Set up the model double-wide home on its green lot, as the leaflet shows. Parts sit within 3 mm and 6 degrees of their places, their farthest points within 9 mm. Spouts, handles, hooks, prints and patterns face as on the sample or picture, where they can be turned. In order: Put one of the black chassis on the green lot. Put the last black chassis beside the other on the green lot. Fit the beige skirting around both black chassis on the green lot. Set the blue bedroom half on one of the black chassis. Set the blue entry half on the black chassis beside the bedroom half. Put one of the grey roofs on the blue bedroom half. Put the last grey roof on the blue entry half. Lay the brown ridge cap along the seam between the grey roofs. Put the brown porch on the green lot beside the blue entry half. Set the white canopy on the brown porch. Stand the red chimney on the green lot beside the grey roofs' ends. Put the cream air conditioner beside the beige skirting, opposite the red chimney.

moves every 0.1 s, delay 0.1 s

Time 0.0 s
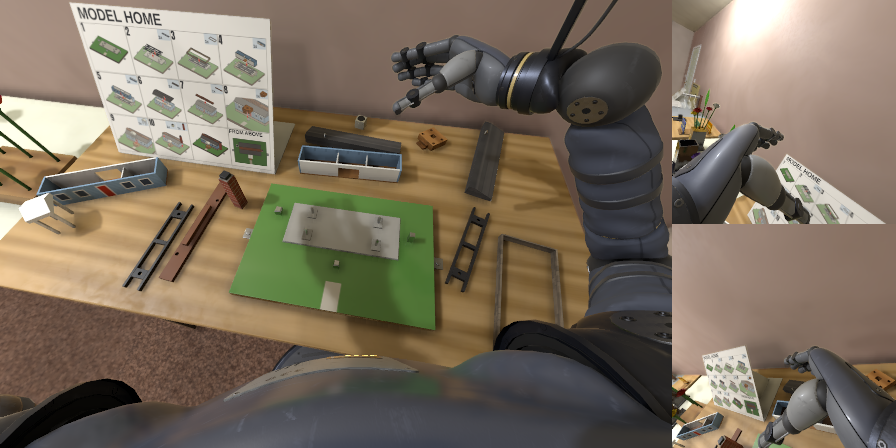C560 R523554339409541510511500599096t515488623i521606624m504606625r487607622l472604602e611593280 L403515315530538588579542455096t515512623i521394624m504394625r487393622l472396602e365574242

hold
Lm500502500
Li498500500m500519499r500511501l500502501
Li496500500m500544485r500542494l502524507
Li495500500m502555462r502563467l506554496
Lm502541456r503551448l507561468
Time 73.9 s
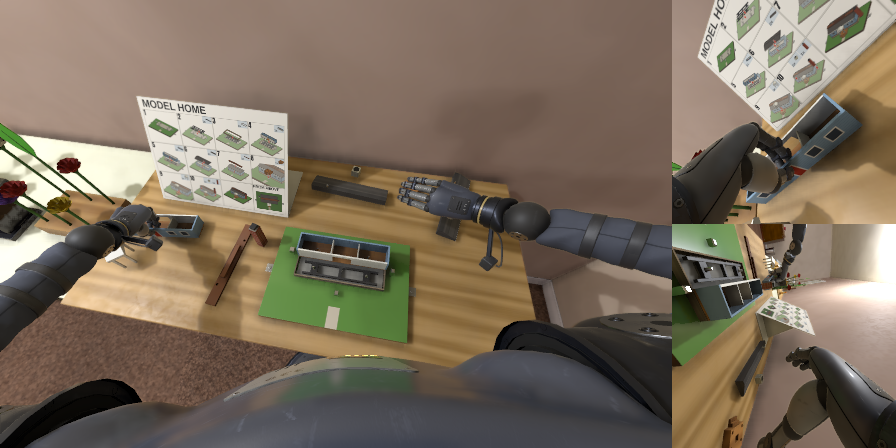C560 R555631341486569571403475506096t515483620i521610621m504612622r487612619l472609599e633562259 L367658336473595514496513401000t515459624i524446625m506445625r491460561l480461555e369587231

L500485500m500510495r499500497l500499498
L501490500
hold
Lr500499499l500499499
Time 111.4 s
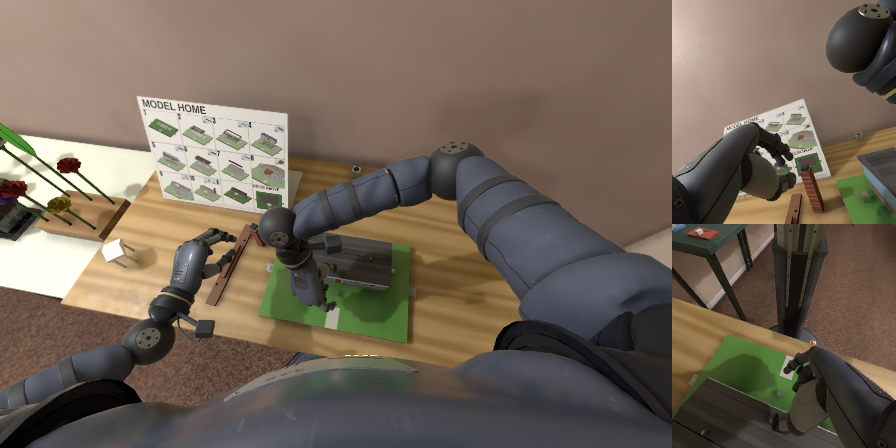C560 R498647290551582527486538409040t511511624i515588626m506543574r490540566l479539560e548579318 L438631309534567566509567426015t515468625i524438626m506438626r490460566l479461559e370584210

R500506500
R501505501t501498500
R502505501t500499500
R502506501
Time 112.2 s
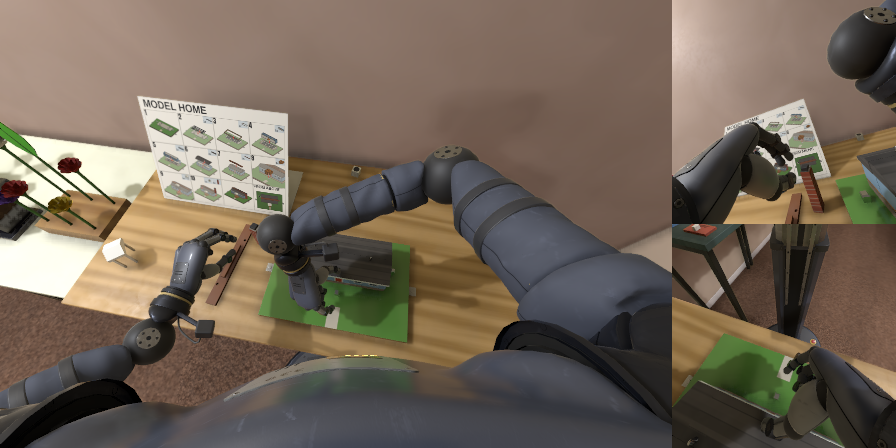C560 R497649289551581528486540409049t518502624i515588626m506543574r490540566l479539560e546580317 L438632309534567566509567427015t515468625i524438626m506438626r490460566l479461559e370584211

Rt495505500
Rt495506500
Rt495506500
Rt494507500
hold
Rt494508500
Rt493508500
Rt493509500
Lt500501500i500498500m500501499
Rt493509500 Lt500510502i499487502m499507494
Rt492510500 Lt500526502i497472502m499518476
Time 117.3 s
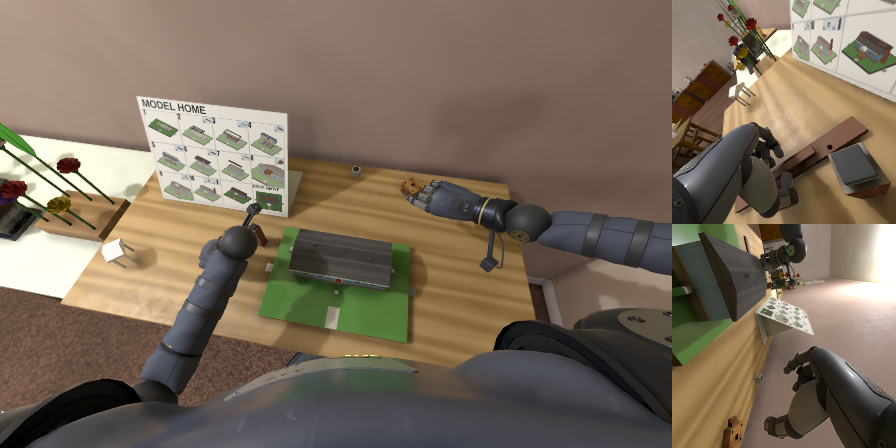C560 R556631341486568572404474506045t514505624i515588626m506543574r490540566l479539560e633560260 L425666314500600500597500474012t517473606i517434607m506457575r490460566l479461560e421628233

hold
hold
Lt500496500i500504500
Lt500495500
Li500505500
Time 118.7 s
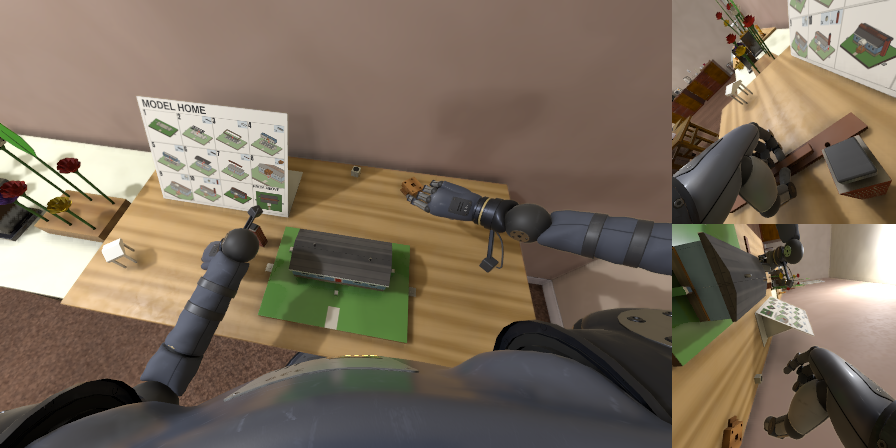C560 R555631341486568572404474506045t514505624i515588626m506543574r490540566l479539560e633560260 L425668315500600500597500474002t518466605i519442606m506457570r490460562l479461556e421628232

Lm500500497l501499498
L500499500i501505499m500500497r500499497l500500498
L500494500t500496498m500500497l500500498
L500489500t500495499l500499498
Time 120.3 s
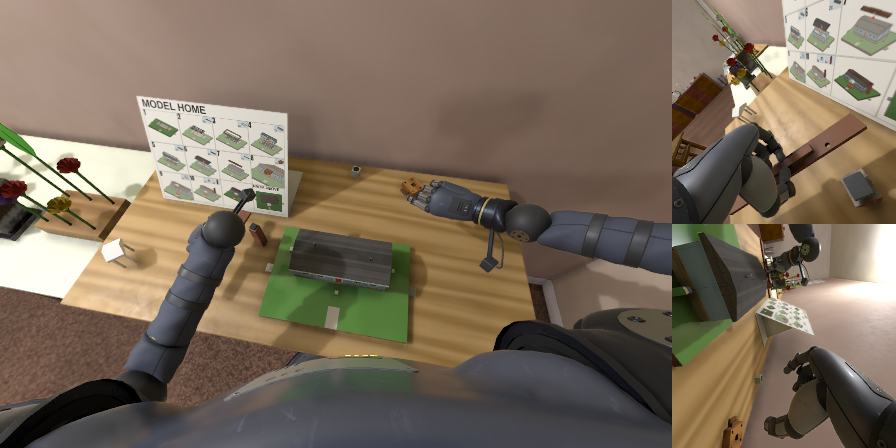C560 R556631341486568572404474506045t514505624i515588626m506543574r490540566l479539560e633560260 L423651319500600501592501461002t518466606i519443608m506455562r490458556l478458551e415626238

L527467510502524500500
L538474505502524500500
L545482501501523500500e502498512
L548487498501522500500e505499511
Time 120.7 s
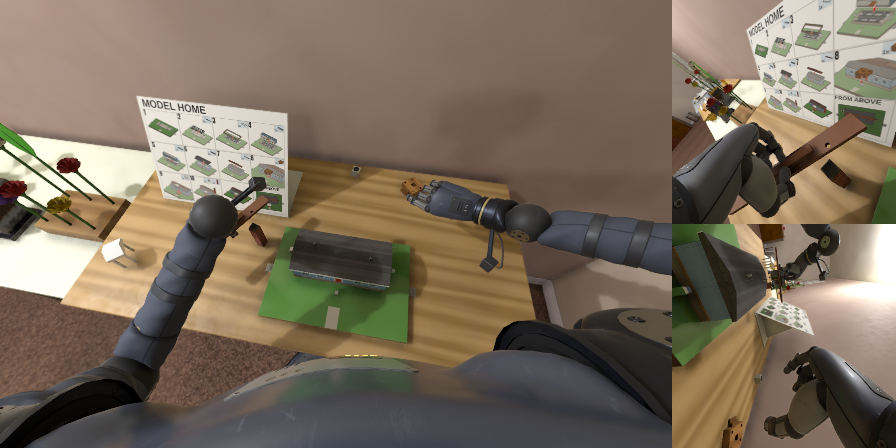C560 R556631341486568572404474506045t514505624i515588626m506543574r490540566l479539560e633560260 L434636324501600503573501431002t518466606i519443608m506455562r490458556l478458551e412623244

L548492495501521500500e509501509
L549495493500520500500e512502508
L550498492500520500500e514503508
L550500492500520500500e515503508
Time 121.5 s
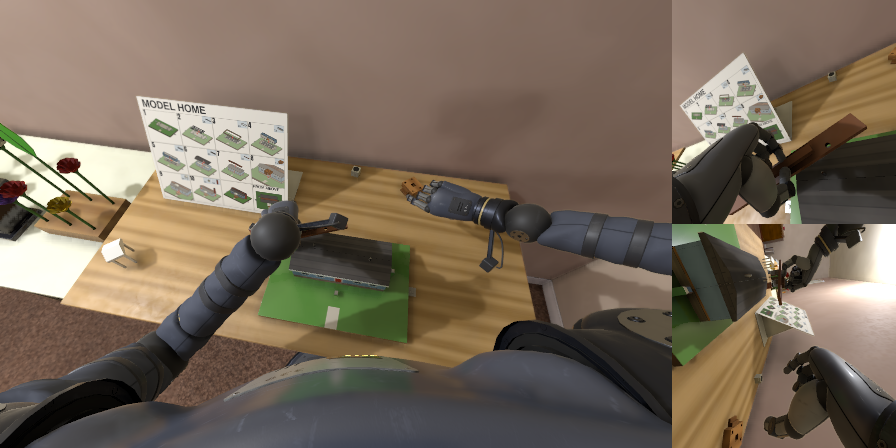C560 R555631341486568572404474506045t514505624i515588626m506543574r490540566l479539560e633560260 L477633318501600503518503402002t518466606i519443608m506455562r490458556l478458551e423625253

L544509489500518500500e515501505
L539510489500515500500e512501503
L529509491500511499500e509501501
L518506494500507499500
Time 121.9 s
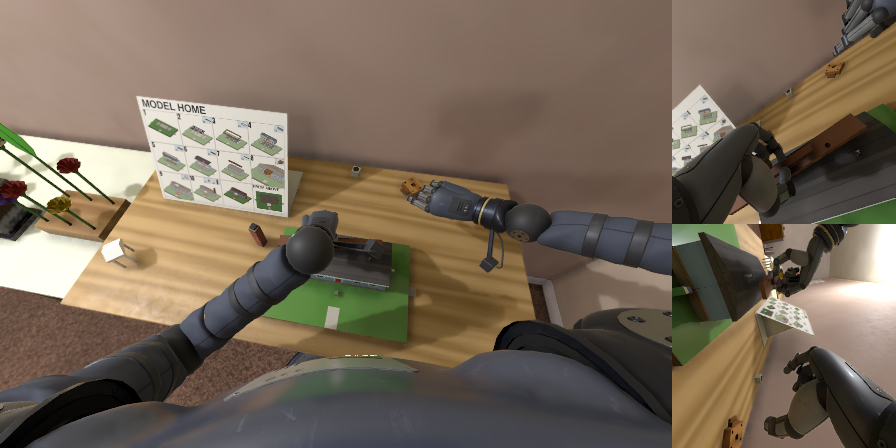C560 R555631341486568572404474506045t514505624i515588626m506543574r490540566l479539560e633560260 L497637313502600502492502400002t518466606i519443608m506455562r490458556l478458551e429625255

L508504496
hold
L499500500
hold
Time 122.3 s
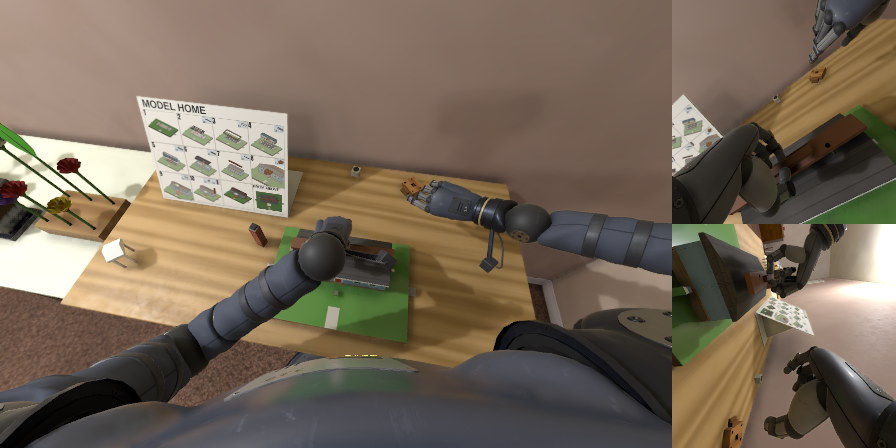C560 R556631341486568572404474506045t514505624i515588626m506543574r490540566l479539560e633560260 L502639311503600502485503401002t518466606i519443608m506455562r490458556l478458551e431626255

hold
hold
L500500500500501500500
hold
L500500500500500500500
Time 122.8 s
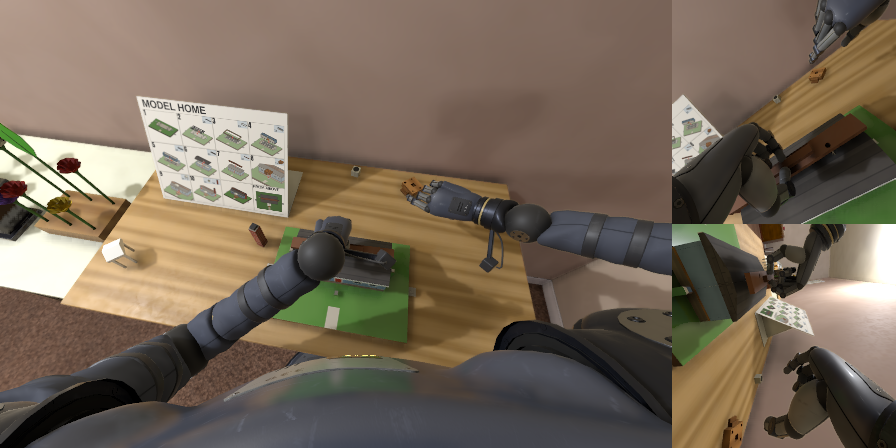C560 R555631341486568572404474506045t514505624i515588626m506543574r490540566l479539560e633560260 L502639312503600502485503401002t518466606i519443608m506455562r490458556l478458551e431626255

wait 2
L500501499500502501500
L500504499500504501500
L499507500
L499509500
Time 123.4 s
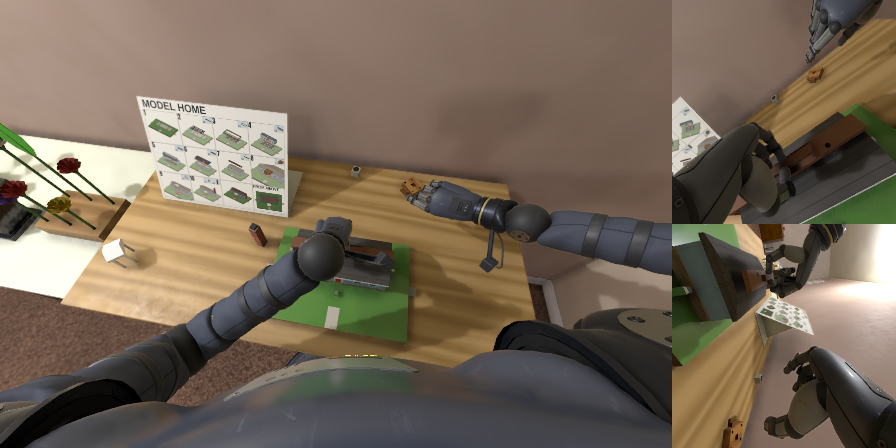C560 R555631341486568572404474506045t514505624i515588626m506543574r490540566l479539560e633560260 L502639311502600502482502402002t518466606i519443608m506455562r490458556l478458551e430625255

L500509500
L500509500
hold
hold
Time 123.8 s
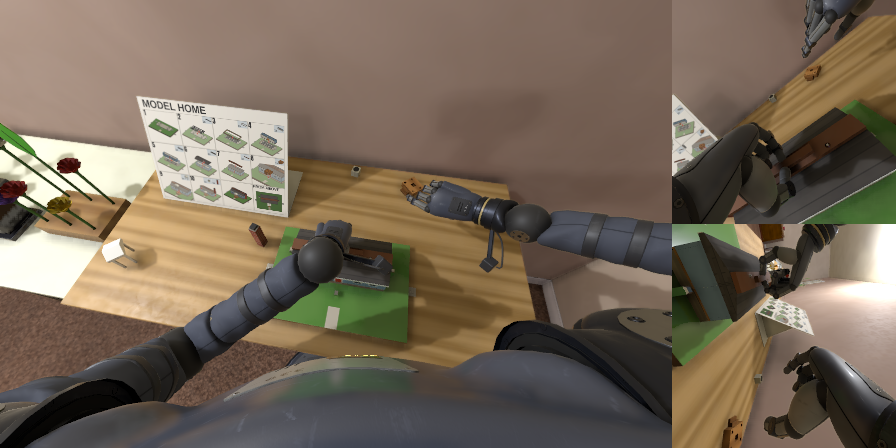C560 R556631341486568572404474506045t514505624i515588626m506543574r490540566l479539560e633560260 L502643312502600502481503402002t518466606i519443608m506455562r490458556l478458551e429626253

L500502500
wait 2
Lt500497499i500503499
Lt500501500i500501500
Lt500502500i500499500
Lt500503501i500497500
Lt500504501i500496500
Lt500505501i499495500
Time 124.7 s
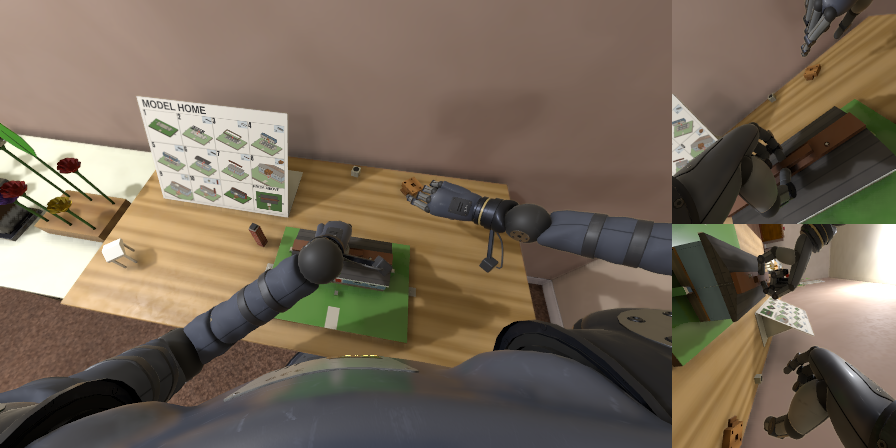C560 R555631341486568572404474506045t514505624i515588626m506543574r490540566l479539560e633560260 L502644311502600502481503402004t518468606i518442607m506455562r490458556l478458551e429626253

hold
Lt500504500
hold
hold
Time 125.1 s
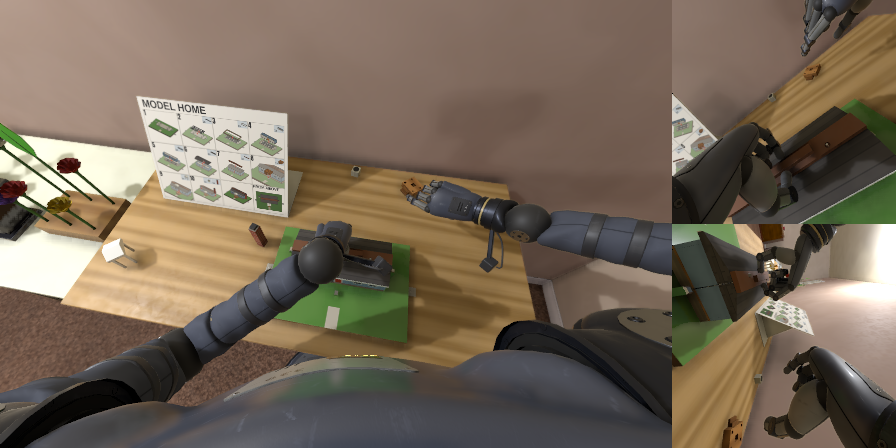C560 R555631341486568572404474505045t514505624i515588626m506543574r490540566l479539560e633560260 L502644311502600502481502402011t518472606i518437607m506455562r490458556l478458551e429626253

hold
L500493500t500499501i500498501m500502512r500502510l501503509
L498485500500500499500t499499500i500501500m500502511r500502509
L490480504500500495500t500496499i501504499m500501506r500501505l501502505
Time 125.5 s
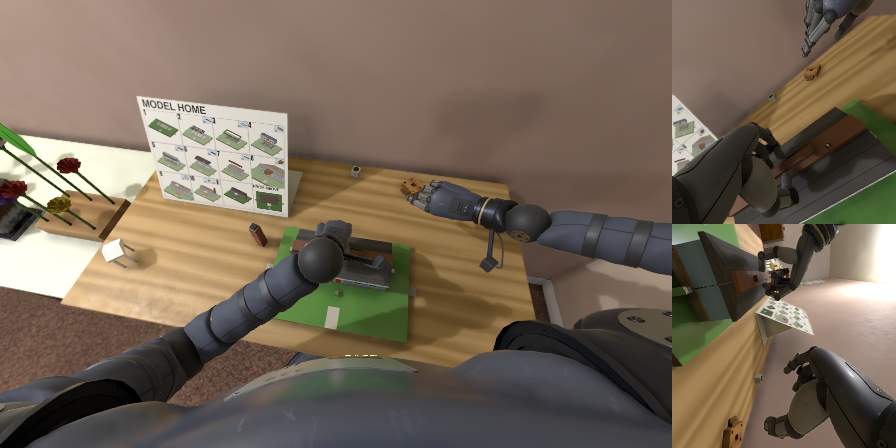C560 R556631341486568572404474506045t514505624i515588626m506543574r490540566l479539560e633560260 L502642311502600502481502402011t518472606i518436608m506457569r490460561l479460555e429626253

L479481509500501490500t500499500i500499500m500499503r500500502l500500502
L466487513499502484500r500500502
L457493515498503478500
L452495517498503475500
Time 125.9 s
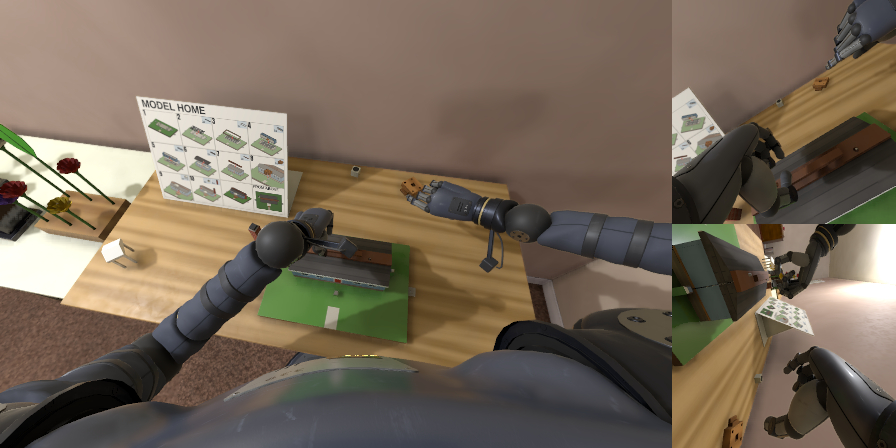C560 R555631341486568572404474505045t514505624i515588626m506543574r490540566l479539560e633560260 L492635316521598500480505402010t518471606i518436608m506456574r490460566l479461559e419624251

L450496517499502474500
L451497517500500474500
L452498517501499475500
L456498515501499478500
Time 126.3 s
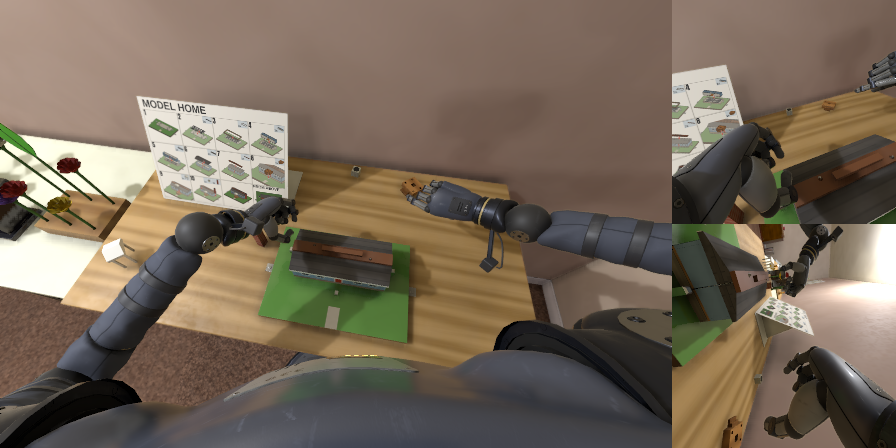C560 R556631341486568572404474505045t514505624i515588626m506543574r490540566l479539560e633560260 L471633323556583499481511403010t518471606i518435608m506456574r490460566l479461559e396616238

L462498513501498481500
L472498510501498487500
L481499507501499493500
L492500503
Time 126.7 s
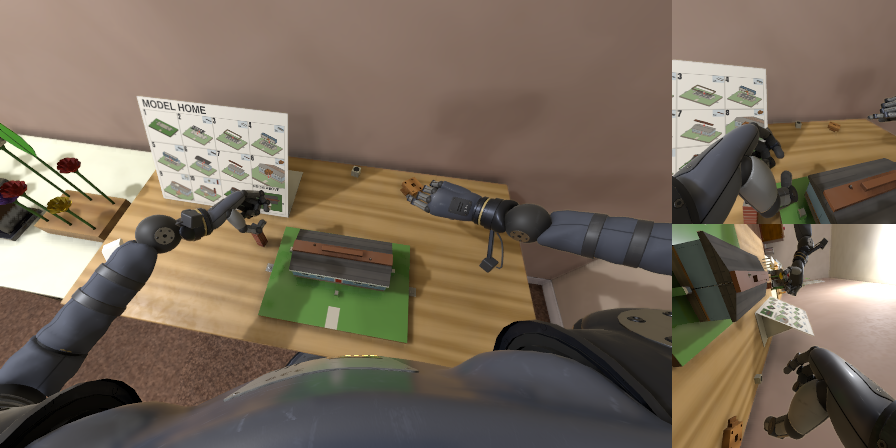C560 R556631341486568572404474505045t514505624i515588626m506543574r490540566l479539560e634560260 L457631329574567502486517402010t518471606i518435608m506456574r490460566l479461559e384607232

L498500501500500499500
hold
hold
hold
hold
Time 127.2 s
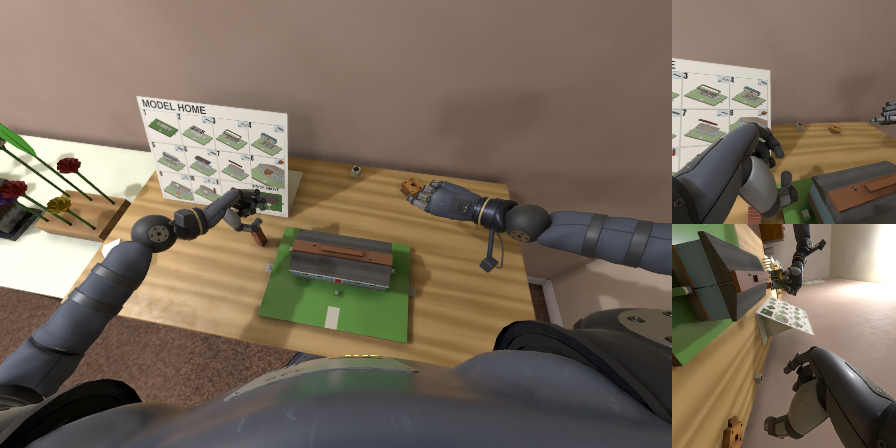C560 R556631341486568572404474506045t514505624i515588626m506543574r490540566l479539560e633560260 L455631329575566502487517402010t518471606i518435608m506456574r490460566l479461559e384607232

L501500499
L502500499
hold
L500500500
hold
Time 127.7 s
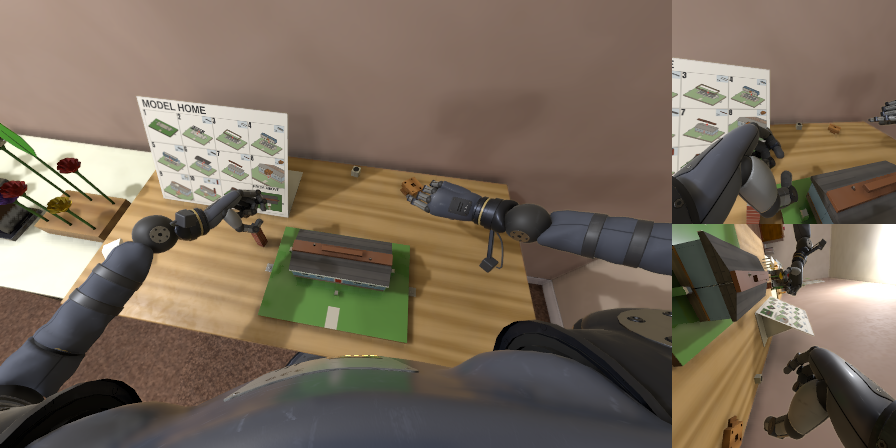C560 R556631341486568572404474506045t514505624i515588626m506543574r490540566l479539560e633560260 L456631329575566502487517402010t518471606i518435608m506456574r490460566l479461559e384607232

hold
B496500500
B483500500
B467500500
B456500501
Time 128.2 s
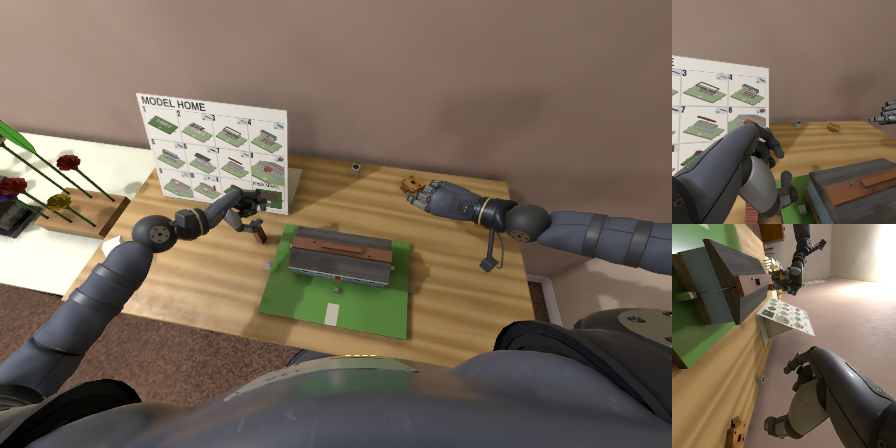C560 R556632340486568572404474506045t514505624i515588626m506543574r490540566l479539560e633560260 L456632328575566501487517402010t518471606i518435608m506456574r490460566l479461559e384607231

B453500501
B458500501
B471500500
B488500500
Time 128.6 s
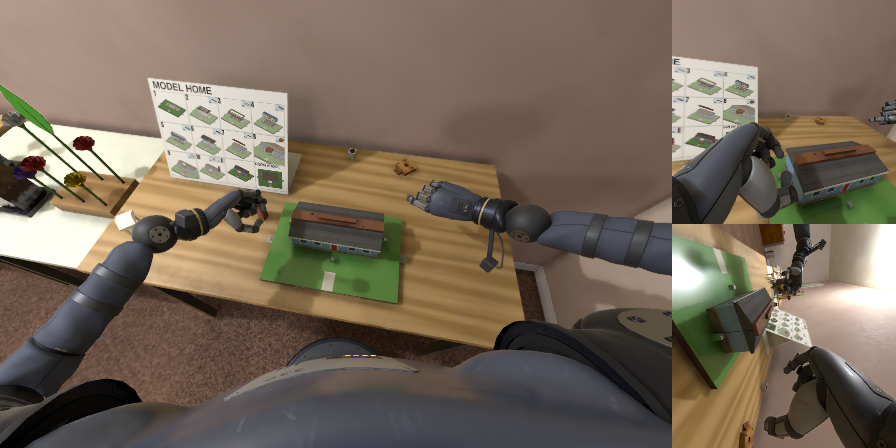C560 R555631342486567573404474505045t514505624i515588626m506543574r490540566l479539560e633560264 L456631330575566502487518403010t518471606i518435608m506456574r490460566l479461559e383607236

hold
hold
hold
hold
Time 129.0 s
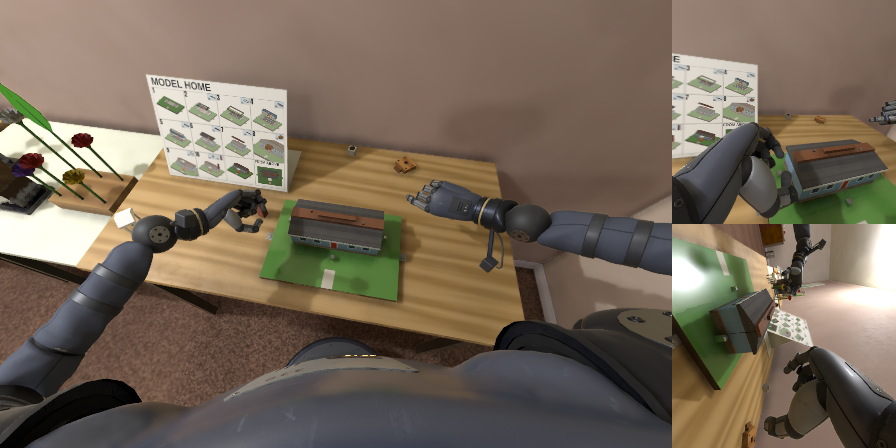C560 R556632341486568572404474506045t514505624i515588626m506543574r490540566l479539560e633560259 L456632329575566501487517402010t518471606i518435608m506456574r490460566l479461559e384607231

hold
hold
hold
R503505507500501500500
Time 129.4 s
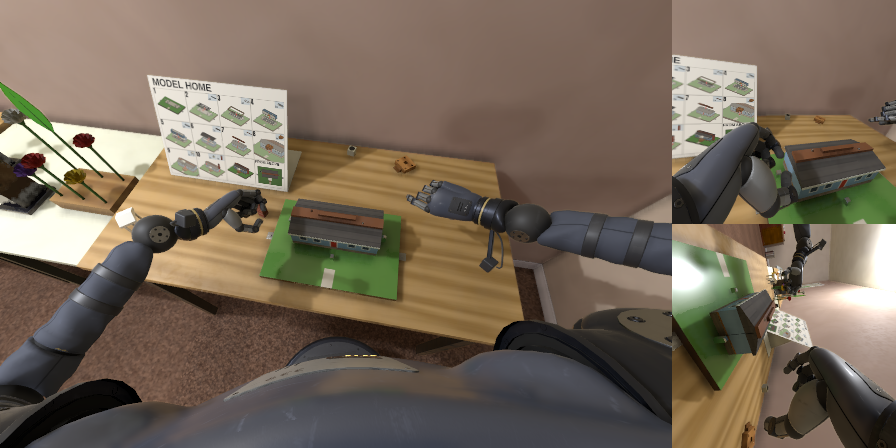C560 R556631341486568572404474505045t514505624i515588626m506543574r490540566l479539560e633560260 L456631329575566502487517402010t518471606i518435608m506456574r490460566l479461559e384607232

R507510512501504501500
R508514520503508502500
R508517528504513504500
R507519537504517505500
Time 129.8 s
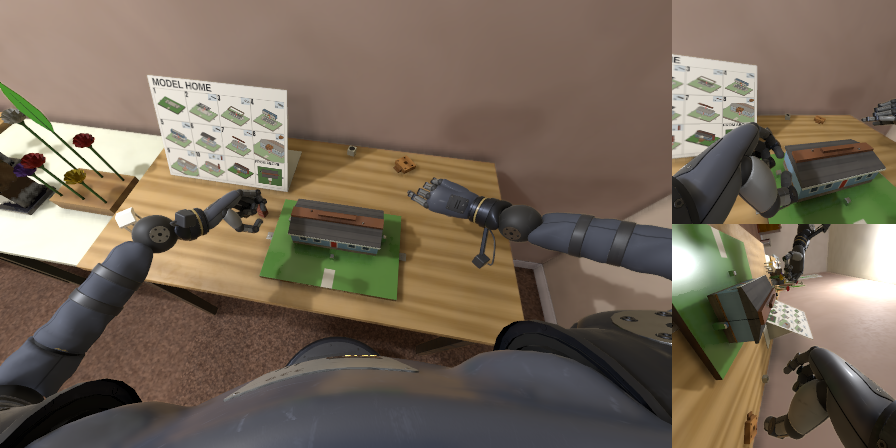C560 R558636348491565575405471513045t514505624i515588626m506543574r490540566l479539560e632564262 L456631329575566502487517402010t518471606i518435608m506456574r490460566l479461559e384607232

R506518542503519506500
R505516544501519504500
R504514545499519501500e480522527
R501513545497518498500e478512536
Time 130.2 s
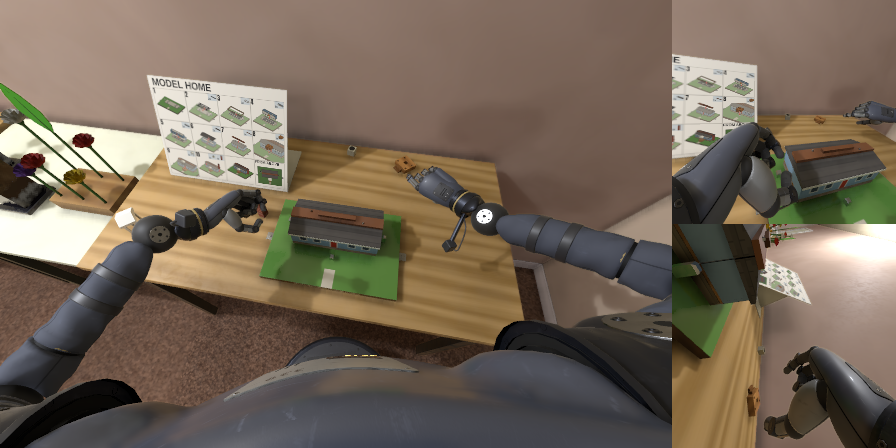C560 R561644367507564577415464538045t514505624i515588626m506543574r490540566l479539560e625581267 L456631329575566502487517402010t518471606i518435608m506456574r490460566l479461559e384607232

R500512544495517495500e476505541
R499512544493517493500e472501545
R497513546492519490500
R495513543491519489500
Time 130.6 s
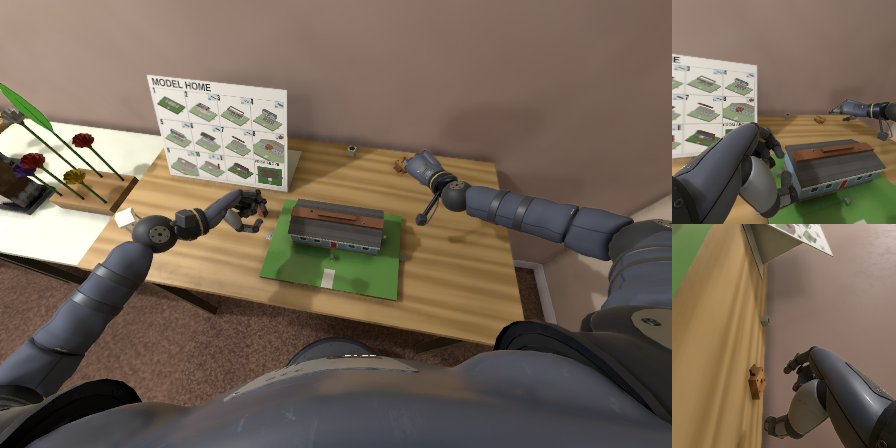C560 R562650386532568566426475562045t514505624i515588626m506543574r490540566l479539560e615584284 L456631329575566502487517402010t518471606i518435608m506456574r490460566l479461559e384607232

R493513538491519489500
R492512531492518490500
R491510524493515492500
R492508518496511494500
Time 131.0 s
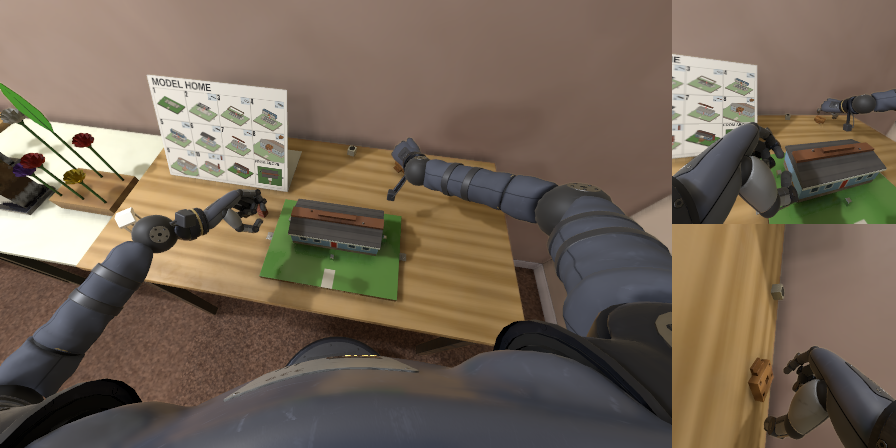C560 R561656400558569545443495582045t514505624i515588626m506543574r490540566l479539560e595586302 L456631329575566502487517402010t518471606i518435608m506456574r490460566l479461559e384607232

R494507513498507496500
R497504508
R499501503500501500500
hold
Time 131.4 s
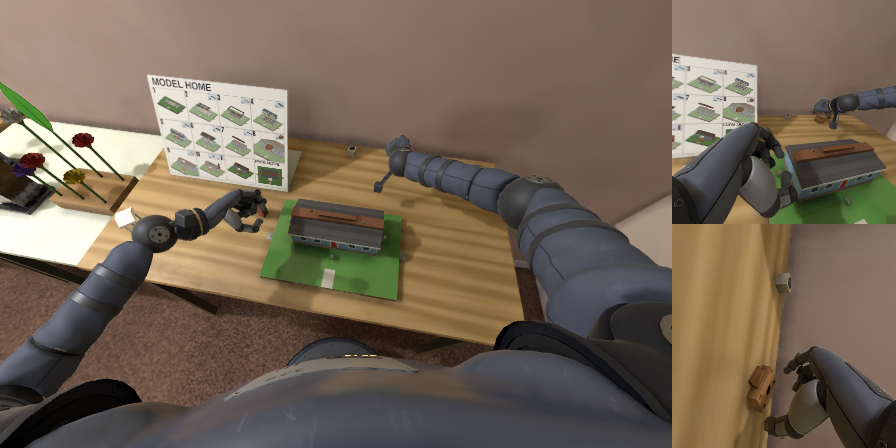C560 R559659405565567537450500587045t514505624i515588626m506543574r490540566l479539560e581588308 L456631329575566502487517402010t518471606i518435608m506456574r490460566l479461559e384607232

hold
hold
R500508500e495500502
R500515500
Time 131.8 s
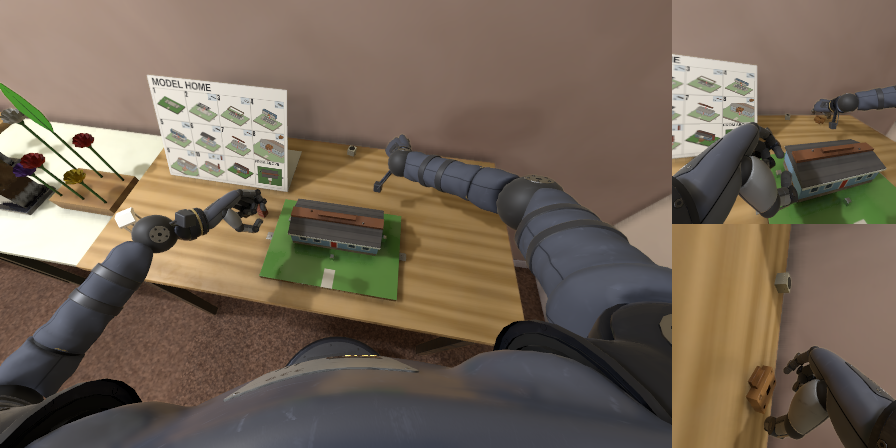C560 R559659405564567537451500587045t514505624i515588626m506543574r490540566l479539560e581588308 L456631329575566502487517402010t518471606i518435608m506456574r490460566l479461559e384607232

R500515500500501500500
R500513500
R500507500
hold
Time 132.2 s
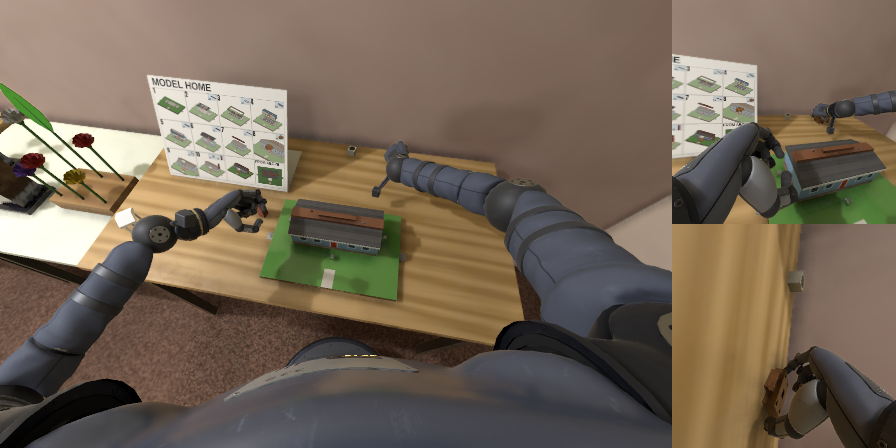C560 R559665405565567536451500587045t514505624i515588626m506543574r490540566l479539560e576591308 L456631329575566502487517402010t518471606i518435608m506456574r490460566l479461559e384607232

hold
Rt501505500i500497500
Ri500496500
Rt500505500i500496500
Rt500505500i500496500
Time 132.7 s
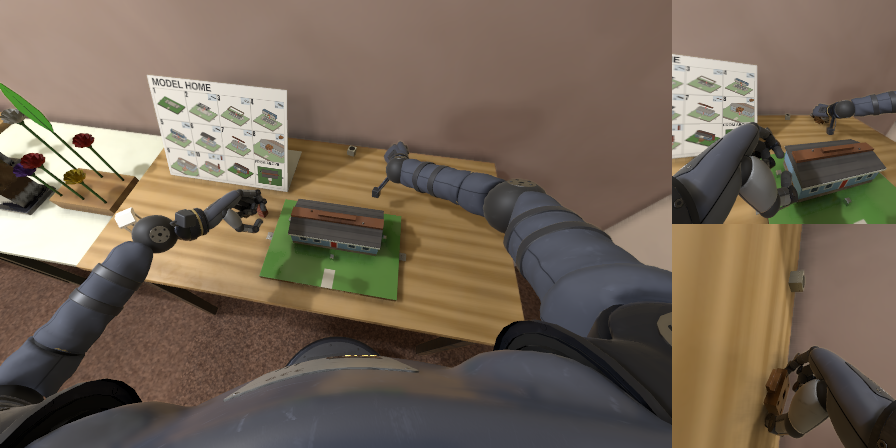C560 R559666405565567536451500587039t515510624i515585626m506543574r490540566l479539560e576591308 L456631329575566502487517402010t518471606i518435608m506456574r490460566l479461559e384607232

Ri500496500
Rt500503500i500496500
Rt500503500i500495500
Rt500501500i500498500
Rt500507499i500493499m500500499r500500498l500501498
Rt501513499i501488499m500500497r500500497l501500497
Rt501514498i501487498l501500497
Rt501516498i502485498m500500497r500500497l501501497
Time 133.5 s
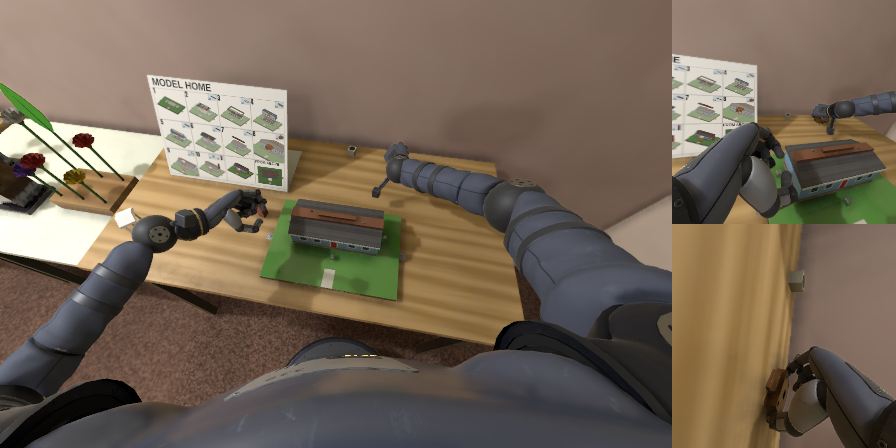C560 R559666405565567536451500587033t515513624i515580625m506543572r490540564l479539558e576591308 L456631329575566502487517402010t518471606i518435608m506456574r490460566l479461559e384607232

Rm500500497r500500497l501500497
Ri501485498m500500497r500500497l500500498
Rm500500497r500500497l500500498
R500499500
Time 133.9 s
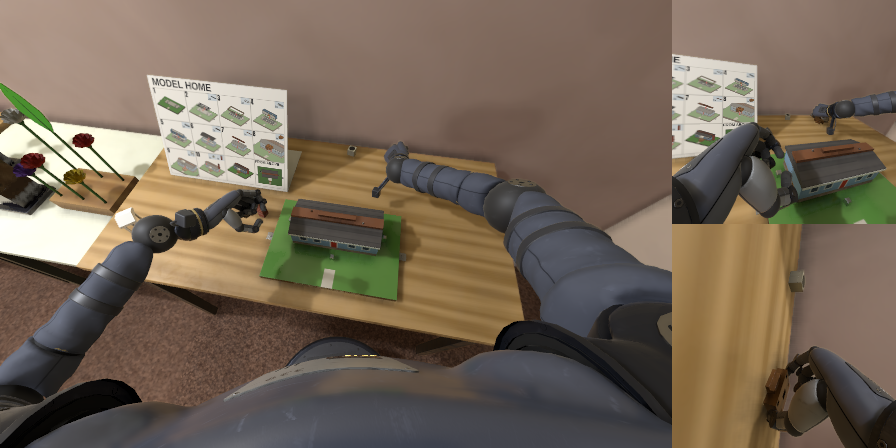C560 R559666405565567536451500587032t515514624i516580625m506543568r490540561l479539555e576591308 L456631329575566502487517402010t518471606i518435608m506456574r490460566l479461559e384607232

R500494500m500500497r500501497l500501498
R500488500
R500486500
R500486500m500501498r499501499l500501499
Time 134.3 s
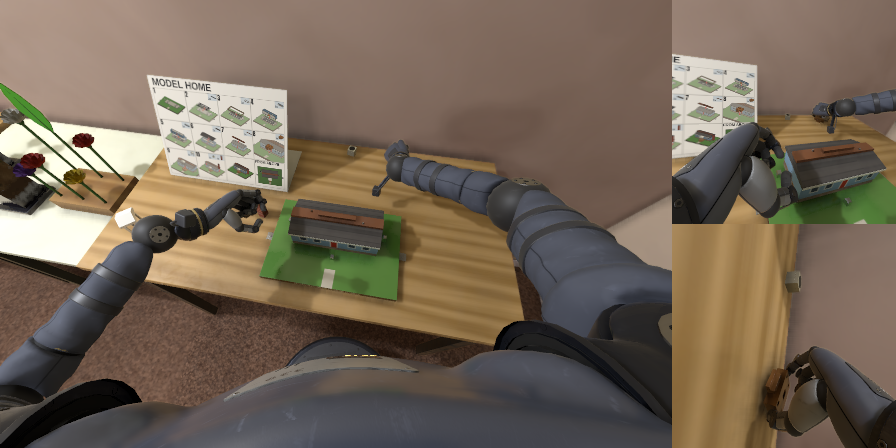C560 R559663405565567536451500587032t515514624i515580625m506543565r490541558l479540552e578590308 L456631329575566502487517402010t518471606i518435608m506456574r490460566l479461559e384607232

R500491500
hold
Rm500501499r500501499l500501499
hold
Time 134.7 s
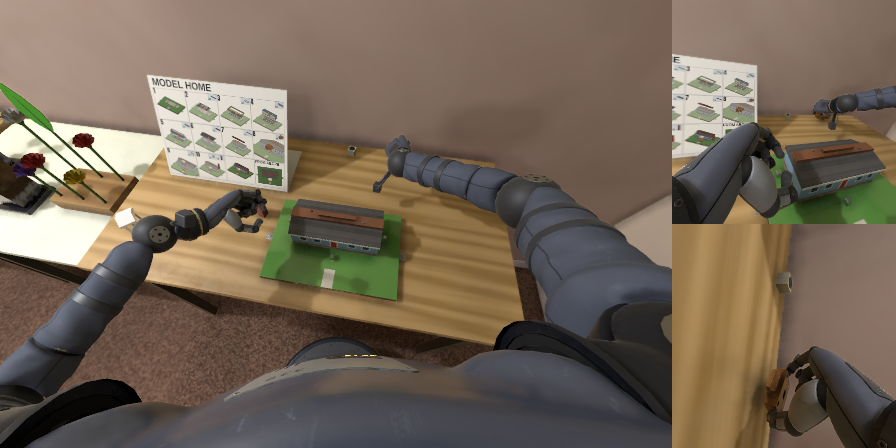C560 R559659405565567536451500587033t515514624i515580625m506544563r490542557l478542551e580588308 L456631329575566502487517402010t518471606i518435608m506456574r490460566l479461559e384607232

R499499499
R497493496500498500500
R493486491500496500500
R487479481500495500500
R482475472500494500500
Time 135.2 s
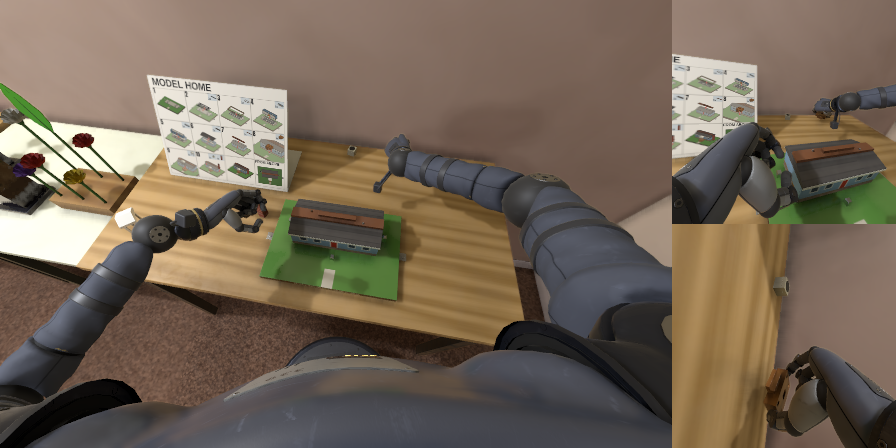C560 R557656403564567538449500586033t515514624i515580625m506545563r490542556l478542551e584587308 L456631329575566502487517402010t518471606i518435608m506456574r490460566l479461559e384607232

R480474466500493500500e526487493
R478475462500492500500
R477478459499492499500
R477480458499492499500
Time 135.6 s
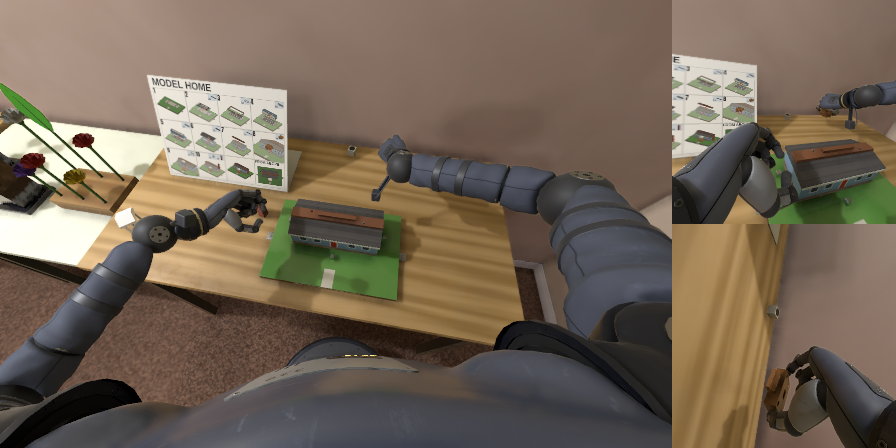C560 R548645389559567545440500580033t515514624i515580625m506545563r490542556l478542551e595582304 L456631329575566502487517402010t518471606i518435608m506456574r490460566l479461559e384607232

R477482457499491500500
R476484456500491500500e511495494
R476487456500491500500
R476488456499490500500
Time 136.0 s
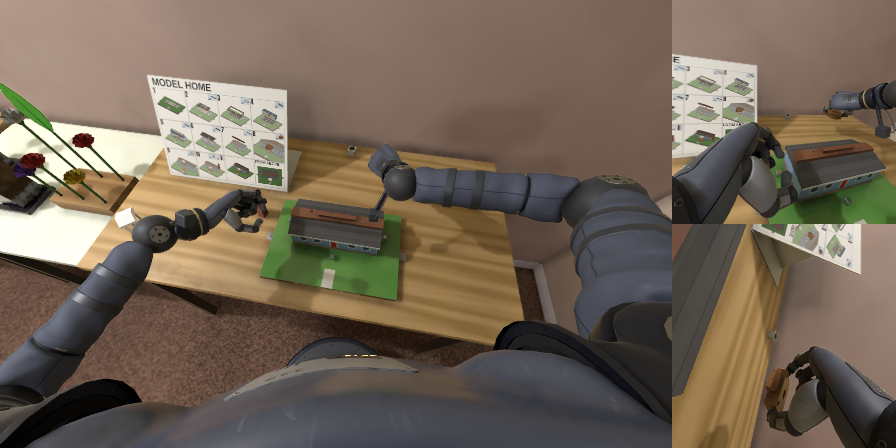C560 R537637371553567552429500571033t515514624i515580625m506545563r490542556l478542551e601580301 L456631329575566502487517402010t518471606i518435608m506456574r490460566l479461559e384607232

R476490456499490499500
R477491456500490499500
R476493455500490500500e497504500
R475494455500490500500e494506502
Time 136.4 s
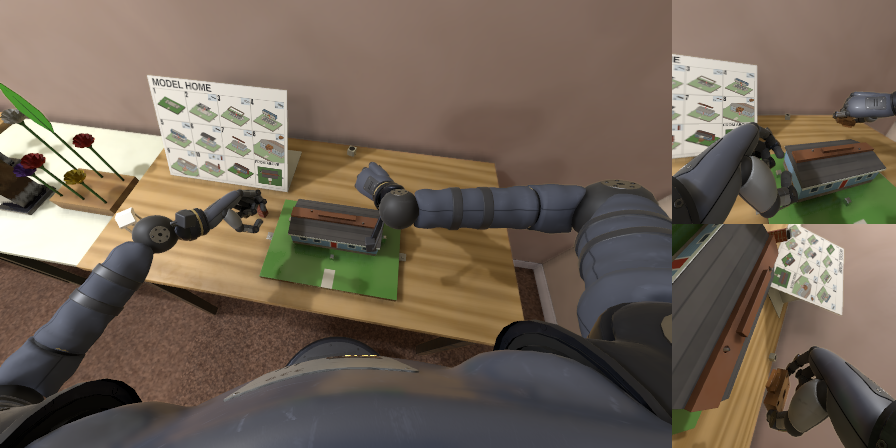C560 R526632351544567560419501559033t515514624i515580625m506545563r490542556l478542551e603581299 L456632329575566502487517402010t518471606i518435608m506456574r490460566l479461559e384607232

R475496456500490500500e491510502
R474499456499489500500e488513502
R474502457499489500500e485515502
R474505457500489500500e481518501
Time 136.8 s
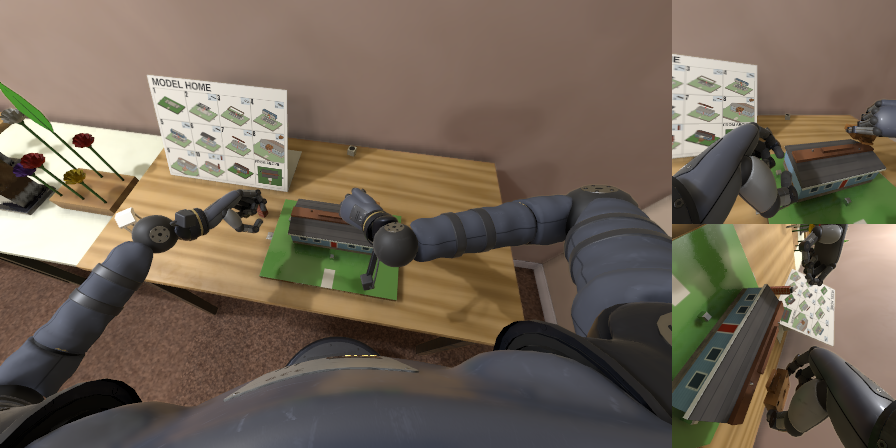C560 R515630332534567566411501545033t515514624i515580625m506545563r490542556l478542551e599585300 L456631329575566502487517402010t518471606i518435608m506456574r490460566l479461559e384607232

R473510459500490500500e479521500
R474516461500490500500e478522498
R476526468500490500500e481522495
R479535478500491500500e485519493
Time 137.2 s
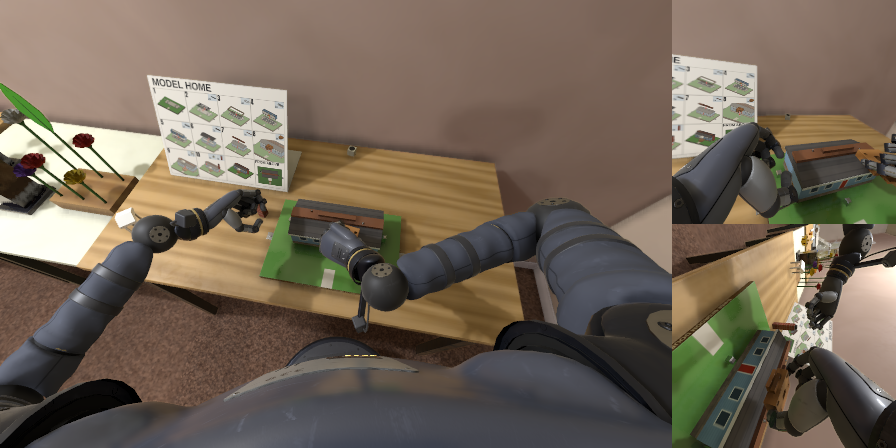C560 R503635314523567571405501530033t515514624i515580625m506545563r490542556l478542551e590594300 L456632329575566502487517402010t518471606i518435608m506456574r490460566l479461559e384607232

R485539493500493500500e491513494
R492539505500495501500e497506496
R497531510499497500500t500515498r500501500
R500519510499498500500
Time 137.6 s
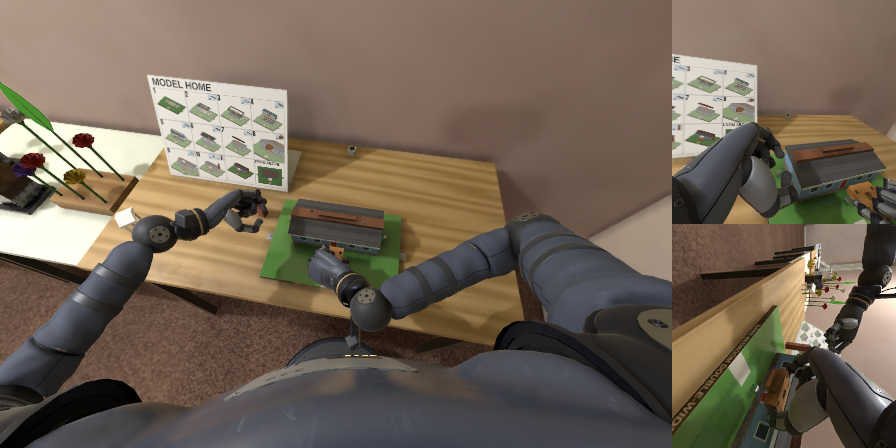C560 R495651309515567573402501520033t515514624i515580625m506545563r490542556l478542551e586600297 L456631329575566502487517402010t518471606i518435608m506456574r490460566l479461559e384607232

R500508506
hold
hold
hold
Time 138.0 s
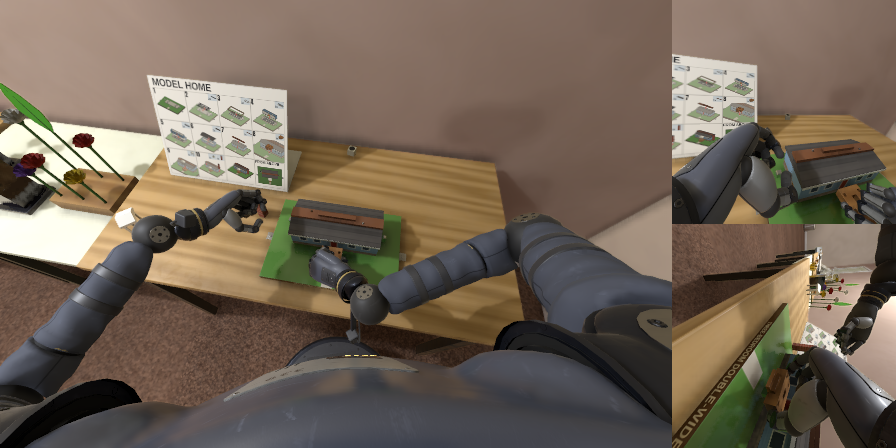C560 R495656312514567573402501518033t515514624i515580625m506545563r490543556l478542551e586600297 L456631329575566502487517402010t518471606i518435608m506456574r490460566l479461559e384607232

hold
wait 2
R502502504
R503505508501501501500
R502508506
